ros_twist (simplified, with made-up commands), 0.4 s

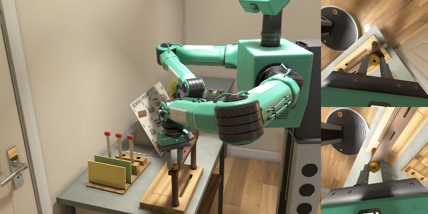R 352 10 200, 0 0 -100, 93 36 0, 29. L 433 268 201, 0 0 -100, 92 40 0, 29. Base. Camera 424 1290 802, 5 -94 -35, -100 -4 -3

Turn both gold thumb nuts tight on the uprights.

right_twist: {linear: {x: 0.000, y: 0.001, z: 0.000}, angular: {x: 0.01, y: 0.00, z: -2.10}}
right_gripper: {position: 0.023}
left_twist: {linear: {x: 0.000, y: 0.000, z: 0.000}, angular: {x: -0.02, y: 0.00, z: -2.10}}
left_gripper: {position: 0.023}
cmd_vel: {linear: {x: 0.000, y: 0.000}, angular: {z: 0.000}}
